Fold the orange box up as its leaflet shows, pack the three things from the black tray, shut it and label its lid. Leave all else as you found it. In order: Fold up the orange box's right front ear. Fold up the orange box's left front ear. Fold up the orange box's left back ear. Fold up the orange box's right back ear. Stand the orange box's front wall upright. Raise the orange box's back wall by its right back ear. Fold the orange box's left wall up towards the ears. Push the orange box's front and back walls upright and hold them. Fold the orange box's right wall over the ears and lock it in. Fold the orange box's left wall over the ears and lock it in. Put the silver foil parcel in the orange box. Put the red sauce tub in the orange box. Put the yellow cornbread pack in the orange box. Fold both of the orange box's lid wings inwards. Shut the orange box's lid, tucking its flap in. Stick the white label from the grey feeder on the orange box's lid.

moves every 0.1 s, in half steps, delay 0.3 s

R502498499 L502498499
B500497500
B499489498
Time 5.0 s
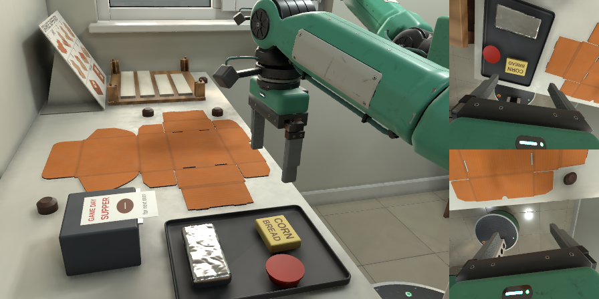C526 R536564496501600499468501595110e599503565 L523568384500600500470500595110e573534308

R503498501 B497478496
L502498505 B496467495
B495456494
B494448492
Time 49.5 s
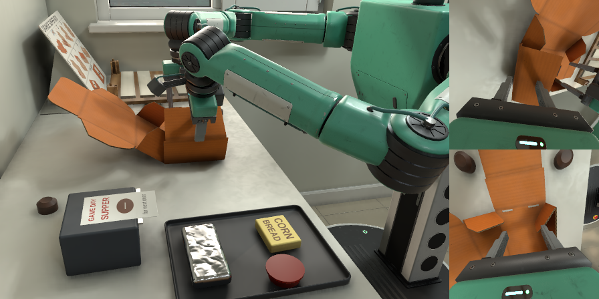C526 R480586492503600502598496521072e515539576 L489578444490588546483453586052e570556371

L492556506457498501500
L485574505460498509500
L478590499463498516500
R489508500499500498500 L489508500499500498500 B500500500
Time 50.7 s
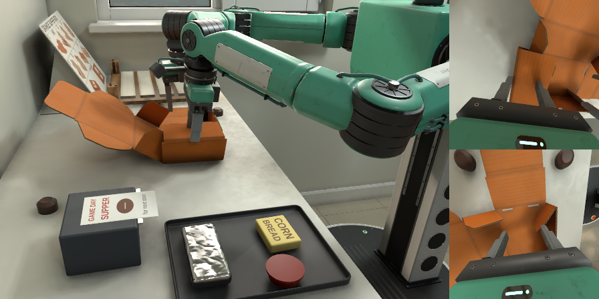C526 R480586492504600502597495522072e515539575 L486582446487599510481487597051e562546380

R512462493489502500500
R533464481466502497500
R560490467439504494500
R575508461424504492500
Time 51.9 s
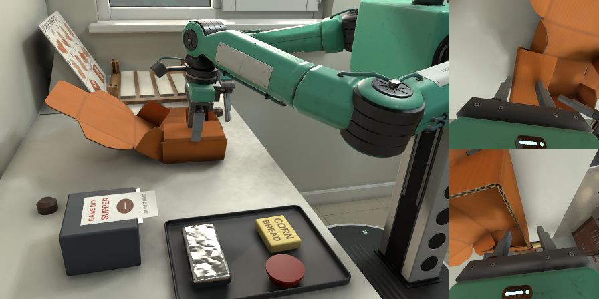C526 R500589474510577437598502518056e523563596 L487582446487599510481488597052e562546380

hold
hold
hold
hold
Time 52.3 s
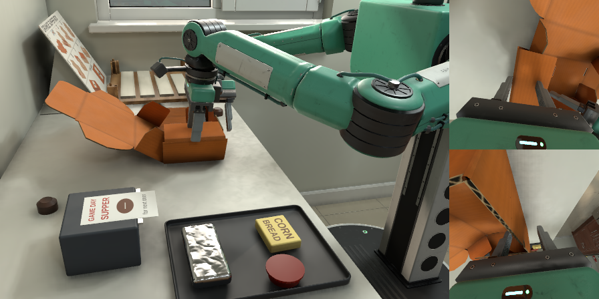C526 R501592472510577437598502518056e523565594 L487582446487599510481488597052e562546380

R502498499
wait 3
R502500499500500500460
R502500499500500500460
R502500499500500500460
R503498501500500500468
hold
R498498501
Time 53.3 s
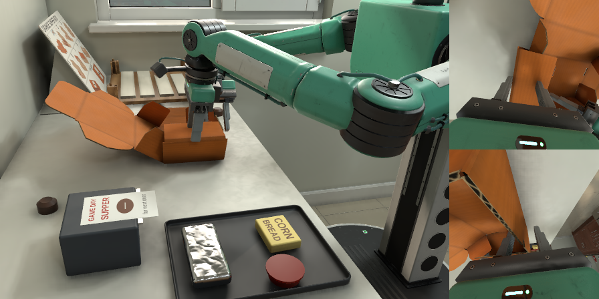C526 R501592471510577437598502518033e523565594 L487582446487599510481488597052e562546380

R497500499
R497506497
R496512495
R495518493
R494522492 L504502494
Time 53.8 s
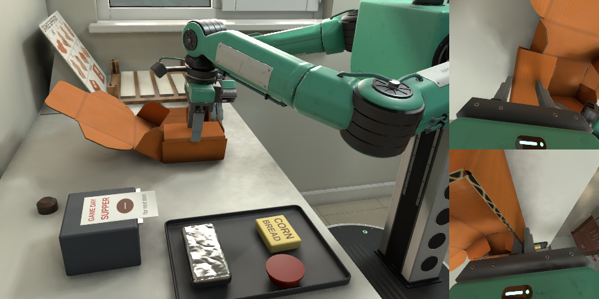C526 R502592471511577437598501519003e523565594 L487582446487599510481488597052e562546380

L505478487
L502450475498492496500
L495420469500472496500
R500522496 L488416473500452496500
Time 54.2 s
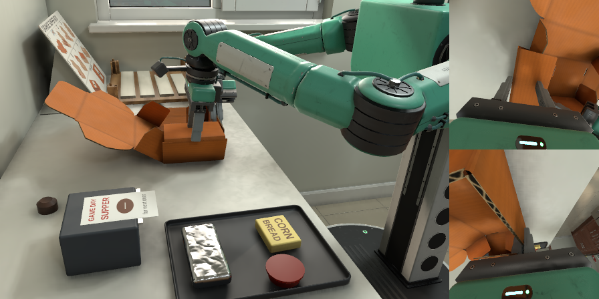C526 R502592471511577437598501519003e523565593 L487582446487599510481488597052e562546380

L479430483499434494500
L471456493500422491500
L464484503500418491500
L459510511499418492500
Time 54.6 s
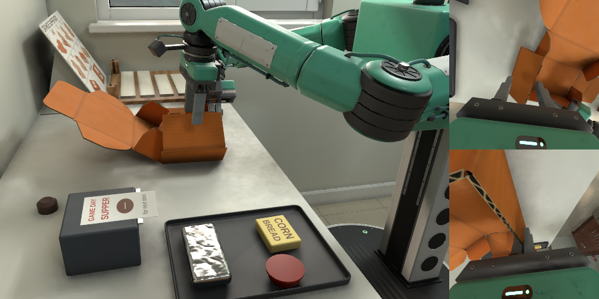C526 R501592471510577436598502518003e523565593 L486568441488599507463489592052e562538380

L455530517499420492500
L452542521499420494500
L453546523499418494500
L457542521499424494500
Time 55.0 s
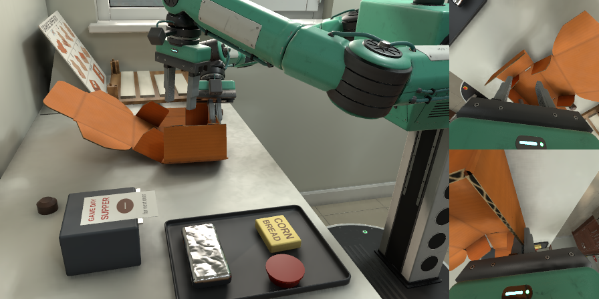C526 R501592471510577436598502518003e523565593 L479563441492600501417493556052e556534389

L466534517500442496500
L478522510501462497500
L490510502500480500500
hold
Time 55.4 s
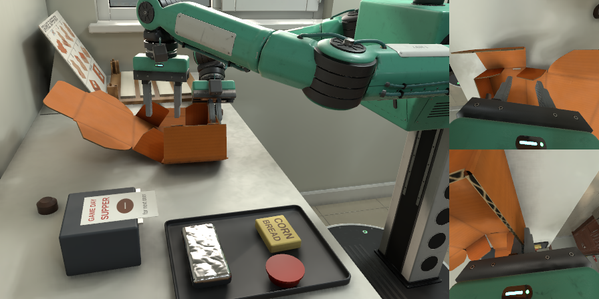C526 R501592471510577437598502518003e523565593 L469572446499600498400499500052e549536402

L499500498
hold
hold
hold
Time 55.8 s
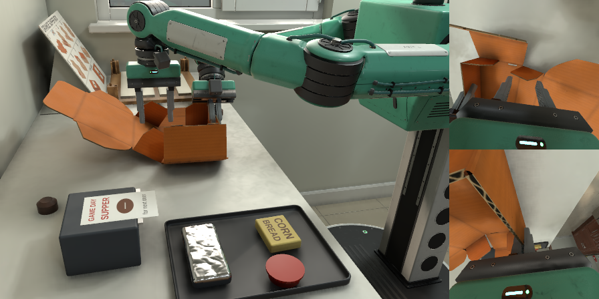C526 R501592471510577437598502518003e523565593 L466575448500600498402500482052e548537407

hold
hold
L502500495
L504500494
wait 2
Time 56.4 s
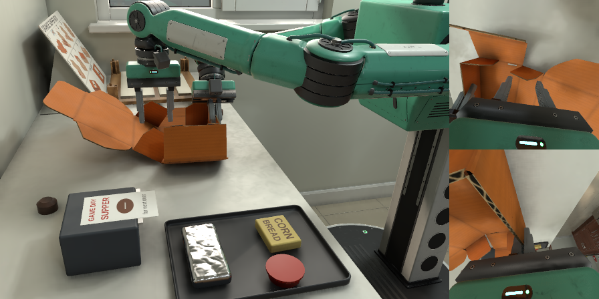C526 R501592471510577436598502518003e523565593 L466575448500600498402500482052e548537407

L499502498502500499532
L498512496
R498522495 L497522497503502501500
R496522495 L498532496503502501500
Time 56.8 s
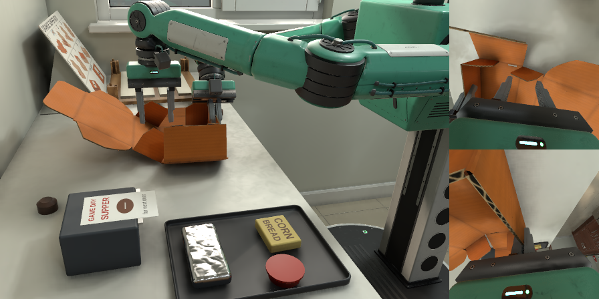C526 R501592471510577436598502518003e523565593 L466575447500600498402500482052e548537406

L498540496
R496522495 L501538497502500499500
L504528498
L520516500502500495500
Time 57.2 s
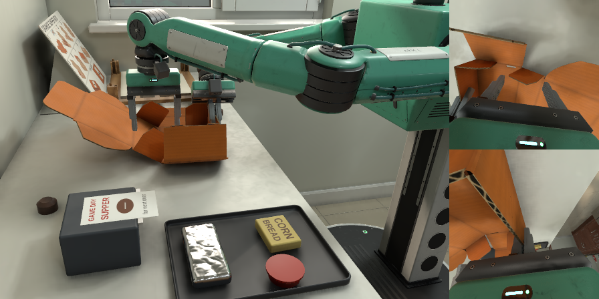C526 R501592471511577437598501518003e523565593 L466580447500600500401500483084e548539406

L537506504501500488500
L544496507503500486500
L547496508503500486500
L547502508
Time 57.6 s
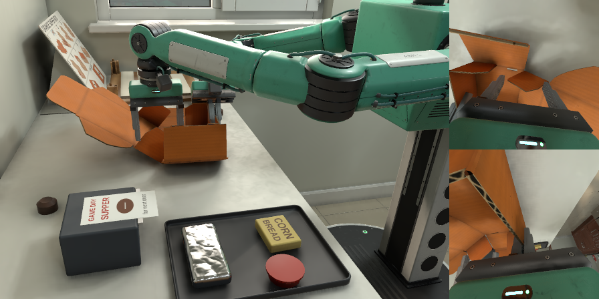C526 R501592471511577437598501518003e523565593 L468585447502600501401502483084e549542404

L547508508
L544514507
L542518506500500496500
L537520504501500497500
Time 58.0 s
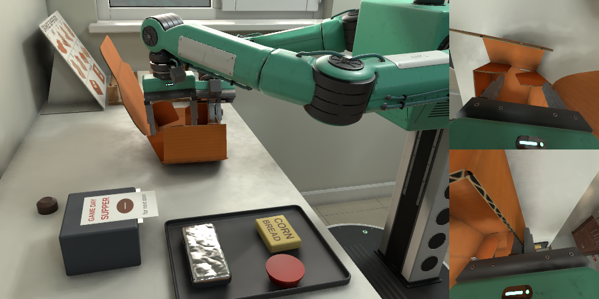C526 R501592471511577437598501518003e523565593 L477581449506600501402506483084e550542400

L530524504500500500500
L520530502499500503500
L519538503500502500500
L516538502500502496500
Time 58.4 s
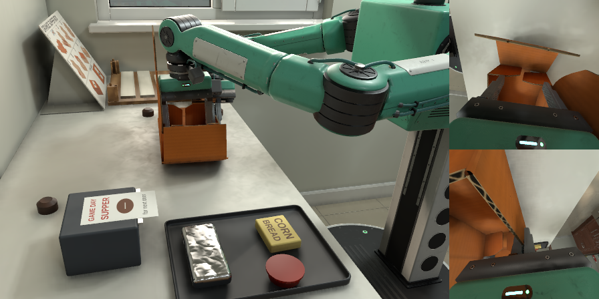C526 R501592471511577437598501518003e523565593 L484582450503600501402503483085e554544393

hold
R494522496500502500500
L509536500501500497500
hold
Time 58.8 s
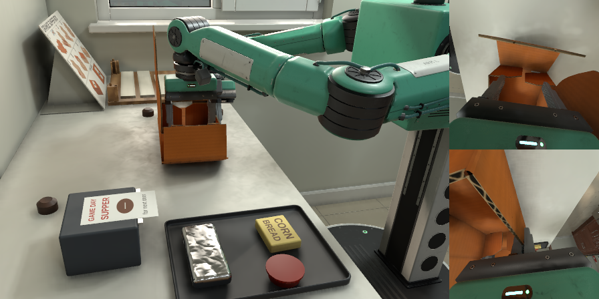C526 R501592471510577436598502518003e523565593 L485582450500600500401500483082e555545391

R499502498500500500500
hold
hold
hold
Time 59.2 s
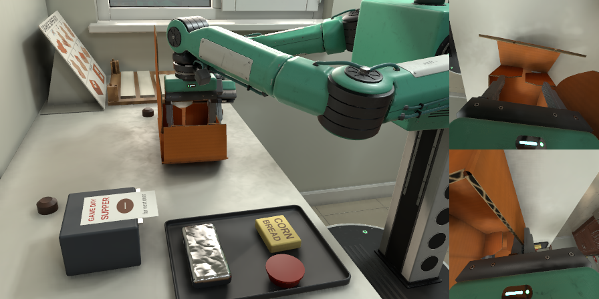C526 R501592471510577436598503518003e523565593 L485582450500600500401500483082e555545391

R501500497
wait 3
R499500498500500500511
L506538499
R499496503 L502538499
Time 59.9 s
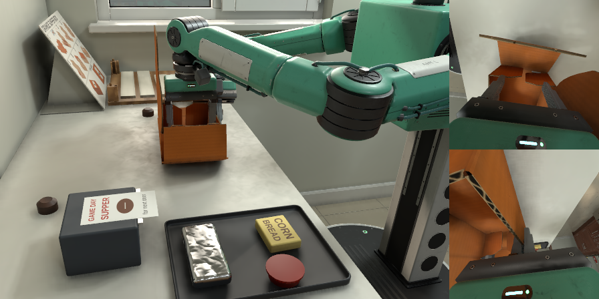C526 R501592471509576436598503518003e523565593 L485582450501600500401501483082e555544391

R493478525501502497500 L499538498
R487456549501500497500 L497538497
R481438572503490503500
R480432583506478508500
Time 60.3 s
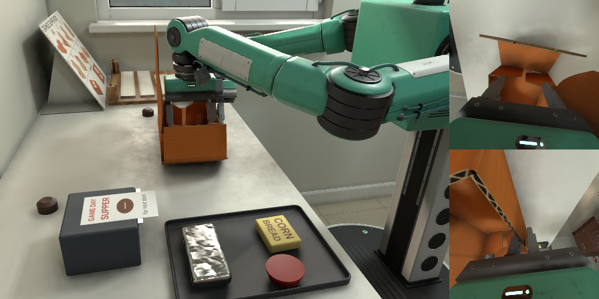C526 R501591471509577436598503518014e523565593 L485582450501600501401501483083e555545391

R476454585512458519500
R473482582518438527500
R469498579521428532500
R467500580522426534500
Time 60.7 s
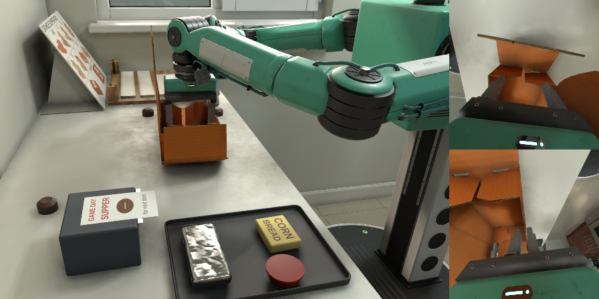C526 R497579487512579440596507529014e525559602 L485582450499600500401500483083e555544391

R466500582522428534500
R464498581522428534500
R464500581523428533500
R462500582523428532500
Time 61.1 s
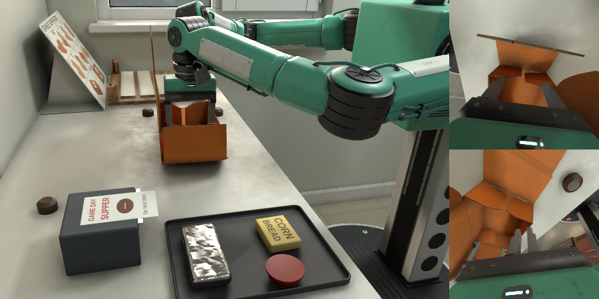C526 R491577505517590460565520573014e525553604 L485582450499600500401499483083e555544391

R456510589523428532500
R449522594522434530500
R449548594520454522500
R450568590518476512500
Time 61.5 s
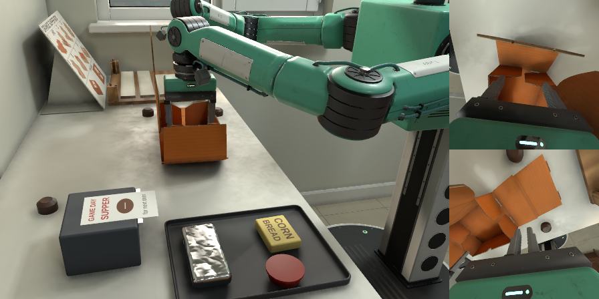C526 R482577523509598482514517598014e526548607 L485582450499600500401499483083e555544391

R457568571513490505500
R470554550510498502500
R483532527
R493514510503500501500
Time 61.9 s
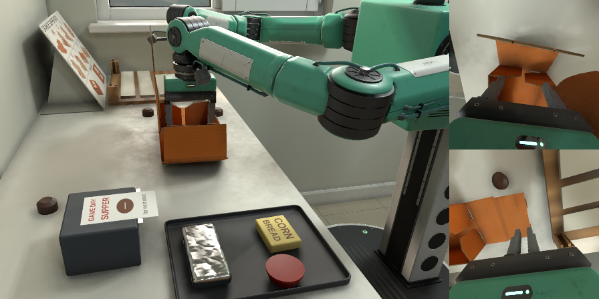C526 R472589542499600496483504599014e530548614 L485582450499600500401499483083e555545391

hold
hold
hold
hold
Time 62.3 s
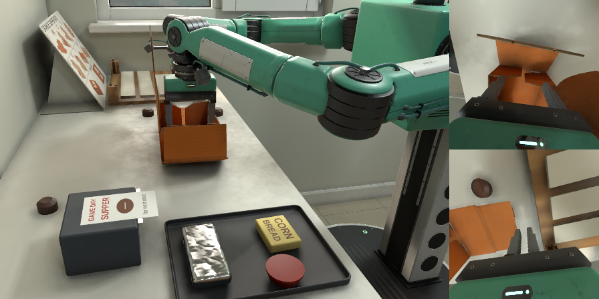C526 R469594548498600499483500598014e531550616 L485582450499600500401499483083e555544391

hold
R498500495
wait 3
R497526497501500497487
R496552495 L504536498
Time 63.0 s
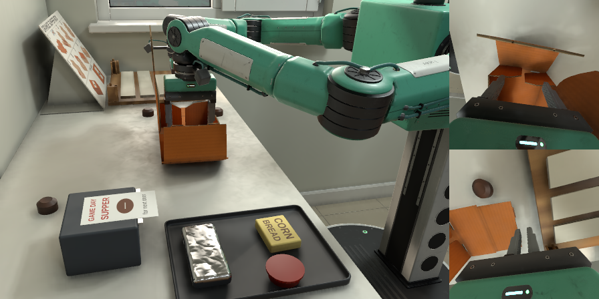C526 R468594547498600499483500598014e531550616 L485582450499600500401499483083e555544391

R498554495501500497500
R501536493
R501518488
R503510486
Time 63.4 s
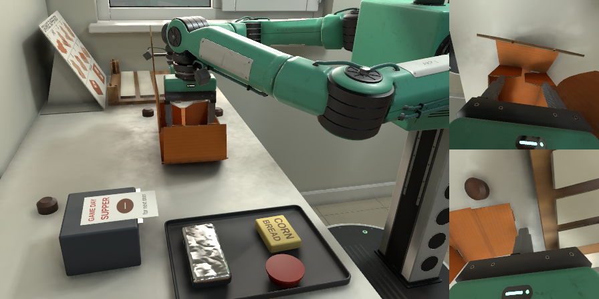C526 R468601547500600500483500599000e531552615 L485582450499600500401499483083e555544391

R504510479
R505508476499500503500
R503500481497500514500
R501488488490500528500e522494534
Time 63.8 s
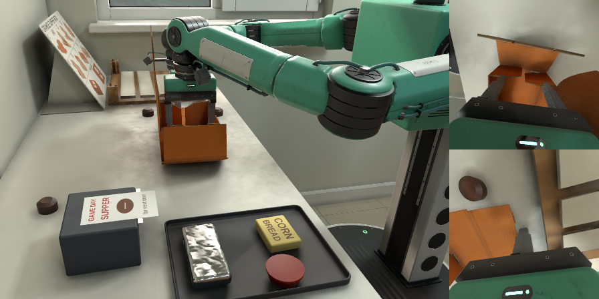C526 R468603546500600500483499599000e531554614 L485582450499600500401499483083e555544391

R503476486475500537500
R504468483460502539500
R504468479451504537500
R504468474447506530500
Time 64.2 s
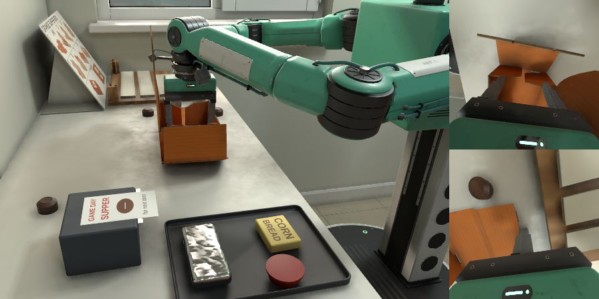C526 R468602545486599497484501599000e532554617 L485582450499600500401499483083e555544391

R507468466450502511500
R508472457457496491500
R508478448473488473500
R507480447492482462500
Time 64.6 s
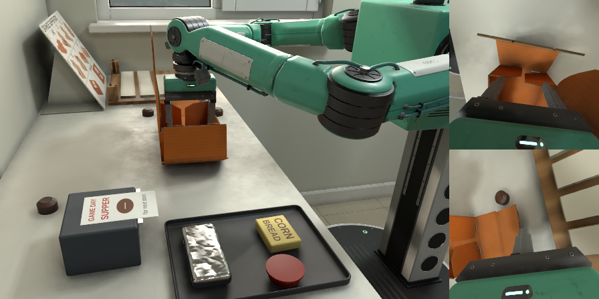C526 R469595543463586466484530594000e545555632 L485582450499600500401499483083e555544391

R508472448506480458500
R510468452514480461500
R509462455515484469500
R508456457515490480500
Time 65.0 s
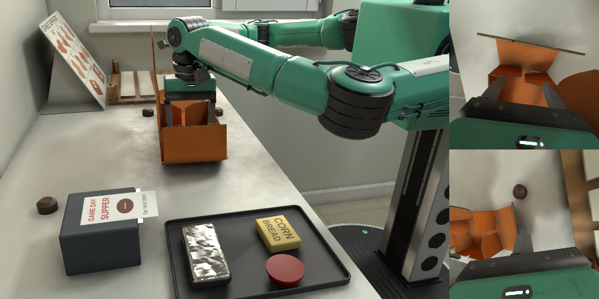C526 R470590533484586452485546587000e542556629 L485582450499600500401500483083e555545391

R508454453514496492500
R508460448513498499500
R505476463
R502492484
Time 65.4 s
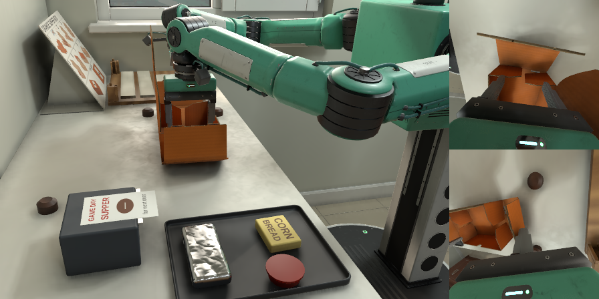C526 R472582525506592461484539591000e530552615 L485582450499600500401499483083e555544391

hold
hold
hold
R500500489496500500540
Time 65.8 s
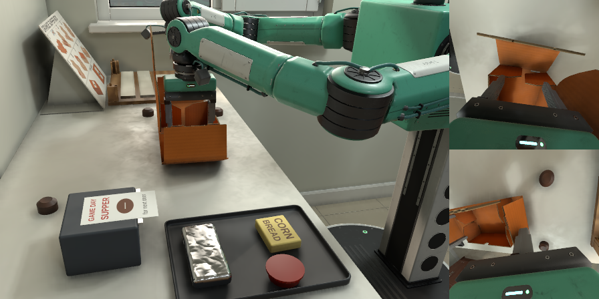C526 R473577519506594465484535592000e526548608 L485582450499600500401499483083e555544391

R499500478491500500540
R503500462488500497540
R506502449483500496520e494512485
R508506440481500497500e493514484
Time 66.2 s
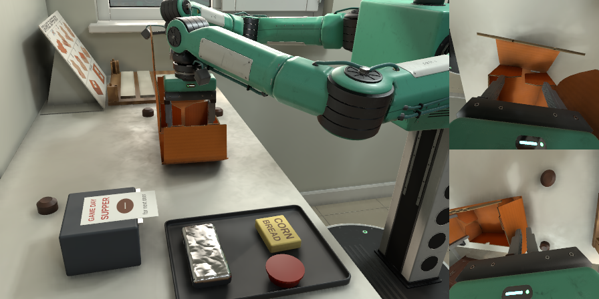C526 R473577518506593463484538591021e526549608 L485582450499600500401499483083e555544391

R510510437484500498500
R509512441
R507512451500500500500
R504510470
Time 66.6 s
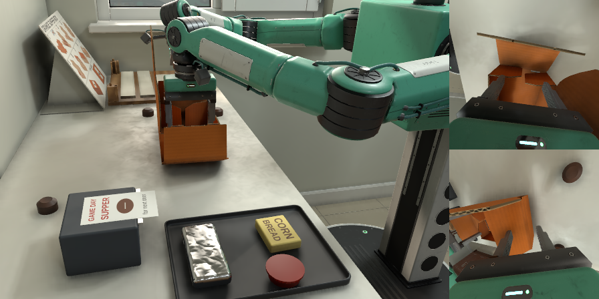C526 R475577508508587452484549586052e525551606 L485582450499600500401499483083e555545391

hold
hold
hold
R499516494512500501500
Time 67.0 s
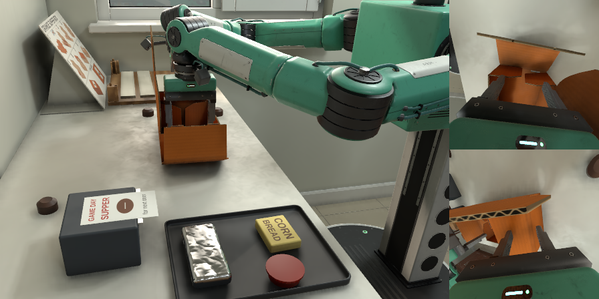C526 R476579500509587451485550585052e523553601 L485582450499600500401500483083e555545391

R501532488526500504500
R502542484537500505500
R500544485543500508500
R497544488542502512500
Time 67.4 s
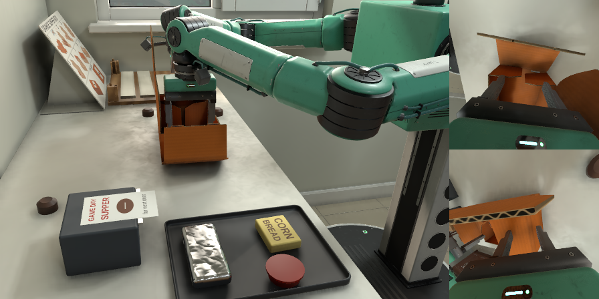C526 R476581499508589455484546588052e523553600 L485582450499600500401500483083e555545391

R493542490538504518500
R486540493529504527500
R481540495521502532500
R472530506510500537500
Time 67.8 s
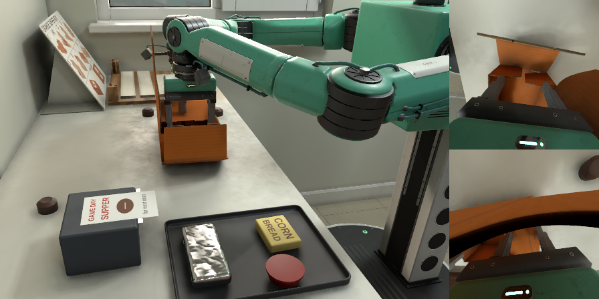C526 R476590497501598483483517597052e518548589 L485582450500600500401500483083e555545391

R464520518502500539500
R467512523501500537500
R473508518503500531500
R484506509502500519500
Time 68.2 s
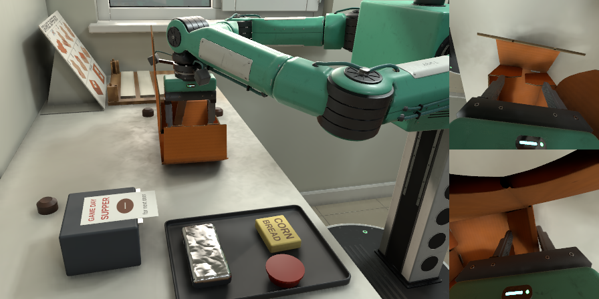C526 R472596497476597495482501598052e517547585 L485582450500600501401500483083e555545391

hold
R497502499
hold
R498502501502500499460
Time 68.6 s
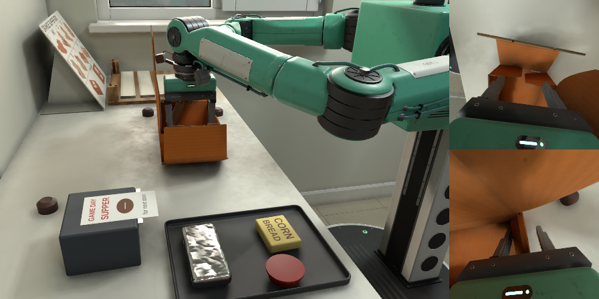C526 R467598500459591495482497598052e519547591 L485582450500600500401500483083e555545391

R499502503502500499460
R497504508502502499469
R495506513503502501500
R497510503505500502497
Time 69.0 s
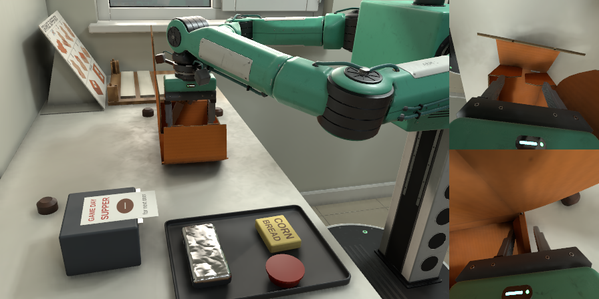C526 R467598499460591495481497598030e519547590 L485582451500600501401500483083e555545391

R498508501
R498510501504502500500
R498512501
R498516501
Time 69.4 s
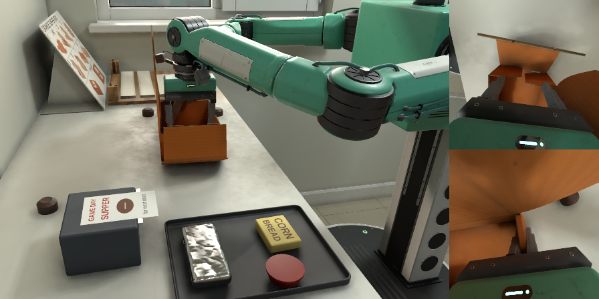C526 R467598501460591493481499598009e519548592 L485582450500600500401500483083e555545391

R498524501
R498532501
R499542503
R499550503
R497558503
R497552503 L501532497
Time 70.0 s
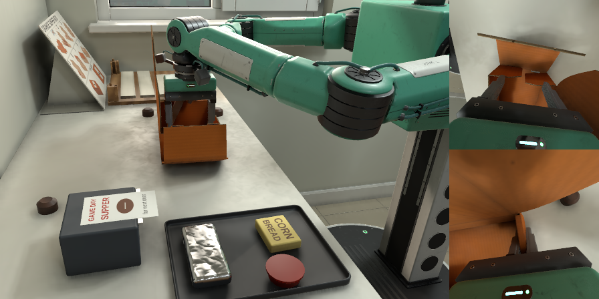C526 R467598501459591493481499598010e519548592 L485582450500600500401500483083e555545391

R497542503 L501510497
R497532503 L501486497
R497528503 L501482497
L500486500
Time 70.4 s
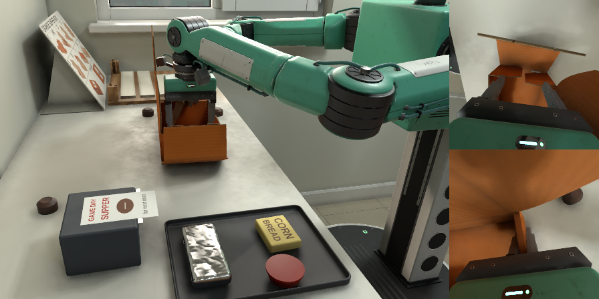C526 R467600500459591493481500598010e519549592 L485582450500600501401500483083e555545391

hold
hold
hold
hold
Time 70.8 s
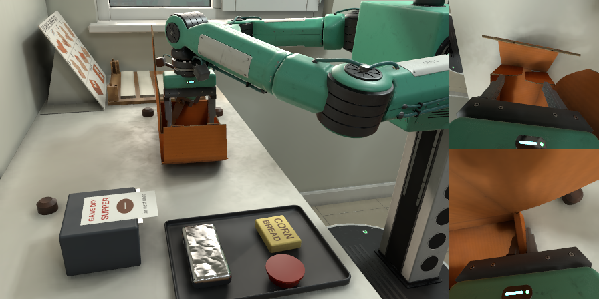C526 R467600500460591493481499598009e520549592 L485580450501600501401501483084e555543391

hold
L498502501
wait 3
L513472494501506502460
Re498510490 L529442485502516504460e517462469
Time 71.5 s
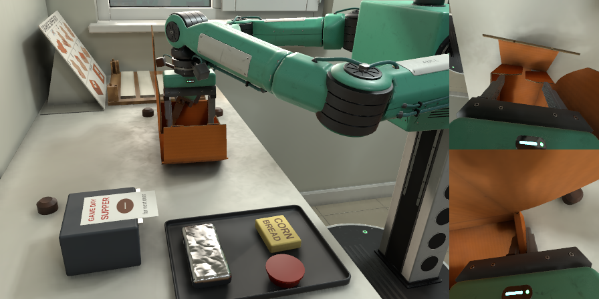C526 R467600500460591493481499598009e520549592 L485580450501600501401501483084e554543392

L538430462507542510460e540452437
L539442439513568514460
L528464429514580518460
L515484430514584518479
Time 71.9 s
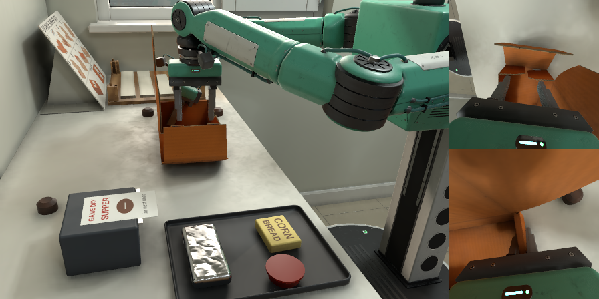C526 R467600500460591493481499598009e520549592 L489572448499600501400499492049e556540388

L503498433514584518500
L496508436514584518500
L491524449513584520500
L489540465513584520500
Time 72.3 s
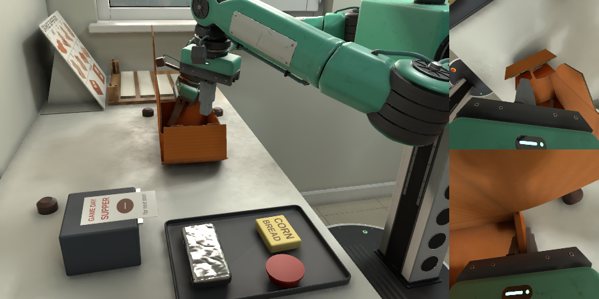C526 R467600500460591493481499598009e520549592 L494565434490598515414484548000e568538372

L485556485512578519500
L482562504511566515500
L485540522506540508500
L491510534
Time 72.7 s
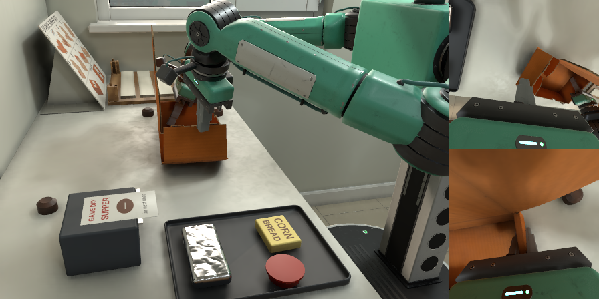C526 R467600500460591493481499598009e520549592 L492571424490594532459467585000e576545365

L494490536498502501500
L493486529496500500500
L495490518
L497496508
